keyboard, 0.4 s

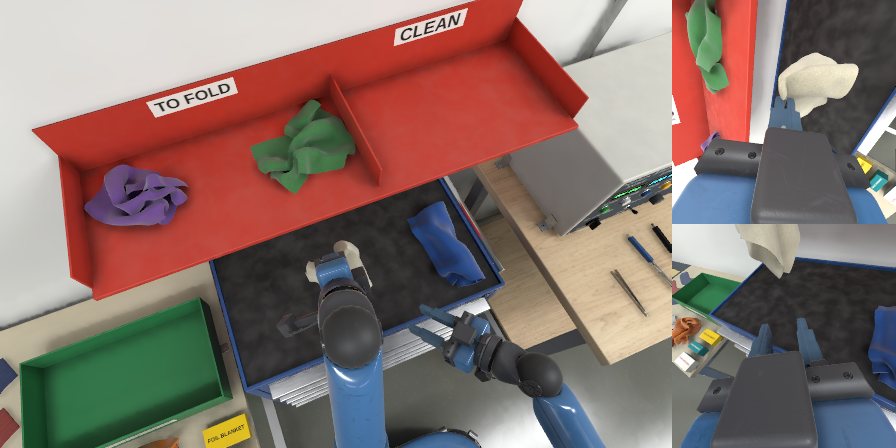R 154 817 185, -77 38 51, 55 0 83, 36. L -21 662 252, -13 70 70, 26 71 -66, 2. Base. Camera 991, -2 90 44, 100 2 0

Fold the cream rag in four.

R> a7 r1 w5 i2 j1 L> d3 r2 w1 x2
